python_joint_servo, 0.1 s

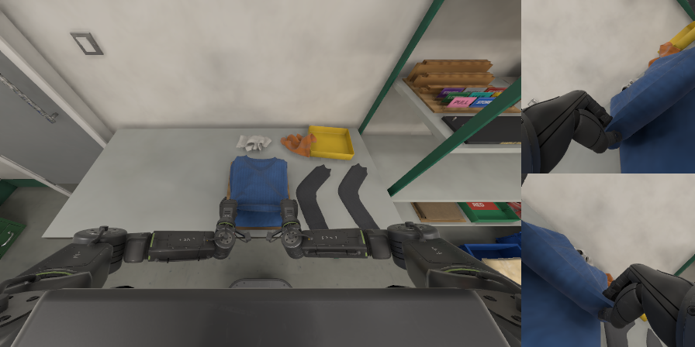R joints 34 34 -99 101 -41 -77 111, 436 -93 238, 53 0 -85, 85 0 53, 5, tips 8 21 104, 18 37 104, 4 40 106, -11 41 103, -24 50 91. L joints 33 36 -97 101 -42 -75 111, 436 107 238, 53 0 -85, -85 0 -53, 2, tips 16 -23 104, 18 -38 104, 4 -36 105, -11 -38 102, -24 -73 92. Torso joints 884. Base. Head 0 54. Camera 126 0 906, 58 0 -82, 0 -100 0
right.servo_j([0.601, 0.592, -1.735, 1.755, -0.709, -1.341, 1.942])
right.gripper.move(0.005)
right.move_thumb(0.008, 0.021, 0.104)
right.move_index(0.018, 0.037, 0.104)
right.move_middle(0.004, 0.040, 0.106)
right.move_ring(-0.011, 0.041, 0.103)
right.move_little(-0.024, 0.050, 0.091)
left.servo_j([0.570, 0.633, -1.698, 1.769, -0.738, -1.312, 1.939])
left.gripper.move(0.002)
left.move_thumb(0.016, -0.023, 0.104)
left.move_index(0.018, -0.038, 0.104)
left.move_middle(0.004, -0.036, 0.105)
left.move_ring(-0.011, -0.038, 0.102)
left.move_little(-0.024, -0.073, 0.092)
torso.move(0.884)
base.move(0.000, 0.000, 0.000)
head.move(-0.002, 0.951)

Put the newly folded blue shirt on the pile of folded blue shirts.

right.servo_j([0.582, 0.589, -1.730, 1.744, -0.727, -1.339, 1.948])
right.gripper.move(0.000)
right.move_thumb(0.016, 0.055, 0.089)
right.move_index(0.015, 0.021, 0.095)
right.move_middle(0.005, 0.029, 0.100)
right.move_ring(-0.010, 0.038, 0.102)
right.move_little(-0.023, 0.050, 0.091)
left.servo_j([0.548, 0.632, -1.694, 1.763, -0.758, -1.314, 1.944])
left.gripper.move(0.000)
left.move_thumb(0.017, -0.053, 0.090)
left.move_index(0.015, -0.021, 0.094)
left.move_middle(0.004, -0.029, 0.100)
left.move_ring(-0.011, -0.039, 0.102)
left.move_little(-0.023, -0.074, 0.092)
